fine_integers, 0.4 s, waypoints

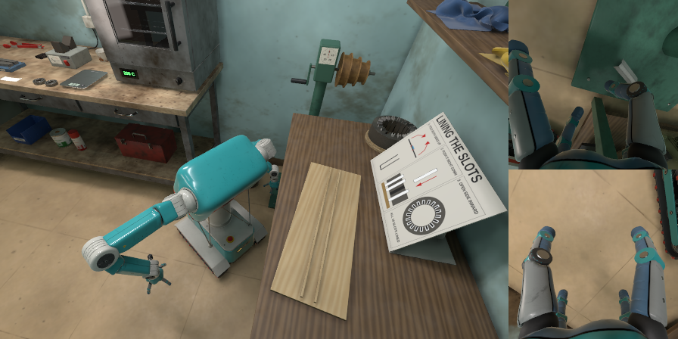R 103 -485 275, -25 2 -97, 87 45 -21, 126, tips 0 -73 123, 72 0 123, 0 72 123, -72 0 123. L 50 497 135, 12 3 -99, -19 98 1, 48, tips 0 31 123, 96 0 108, 0 -30 123, -95 0 110. Base. Camera 793 -501 1605, -49 51 -71, 69 72 3
10270,-48522,27539,-15277,-24810,1713,12610,0,-7259,12320,7242,0,12326,0,7243,12326,-7241,0,12326,4990,49656,13522,-2822,30042,267,4756,0,3063,12313,9632,0,10830,0,-3033,12297,-9456,0,11008,0,0,0

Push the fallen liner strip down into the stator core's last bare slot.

10248,-48516,27517,-15277,-24803,1722,12610,0,-7253,12323,7235,0,12329,0,7235,12329,-7235,0,12329,7938,55858,11511,-2820,30066,124,4791,0,3062,12317,9593,0,10879,0,-3014,12348,-9669,0,10798,-3,1,3
